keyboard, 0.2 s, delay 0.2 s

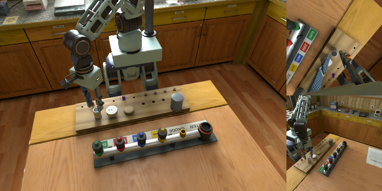R -211 590 538, 0 100 0, -89 0 46, 41. Base. Camera 694, -1 71 70, 100 2 0

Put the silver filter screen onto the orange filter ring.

> f13
